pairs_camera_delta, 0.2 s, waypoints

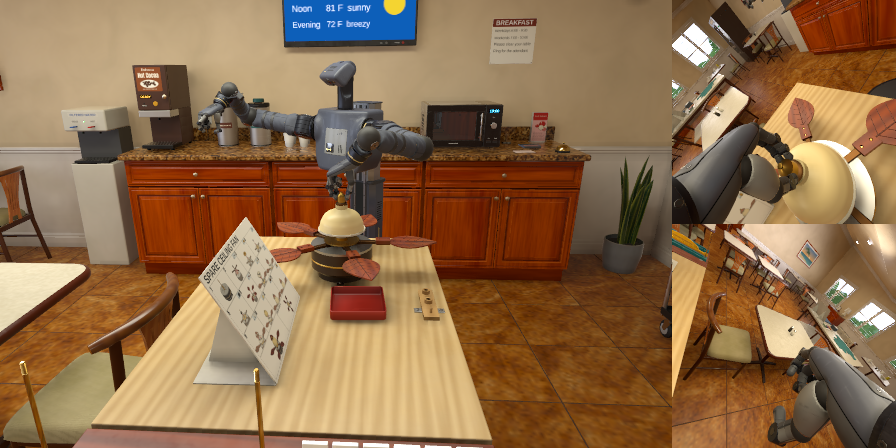R -542 -385 1993, -10 98 19, -63 8 -77, 29, tips 16 16 107, 16 77 108, 6 44 74, -10 40 66, -22 39 59. L 18 -93 1538, 2 95 31, 89 12 -44, 18, tips 17 -30 124, 24 -62 125, 7 -63 125, -10 -41 58, -22 -41 52. Base. Camera 1437, -1 -95 -32

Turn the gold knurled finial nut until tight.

R: position x=-1 y=+1 z=-1 rotation rx=+0.0 ry=+0.0 rz=-0.1 grip=+1 thumb thumb_x=+0 thumb_y=+0 thumb_z=+0 index index_x=+0 index_y=+0 index_z=+0 middle middle_x=+0 middle_y=+0 middle_z=-1 ring ring_x=+0 ring_y=+0 ring_z=+0 little little_x=+0 little_y=+0 little_z=+0 | L: position x=-2 y=+1 z=-1 rotation rx=+0.5 ry=+20.7 rz=+7.1 grip=-15 thumb thumb_x=-1 thumb_y=-24 thumb_z=-9 index index_x=-2 index_y=+11 index_z=-3 middle middle_x=-1 middle_y=+12 middle_z=-5 ring ring_x=+0 ring_y=-1 ring_z=-2 little little_x=+0 little_y=-1 little_z=-2 | base forward=+0 left=+0 turn_left=+0.0
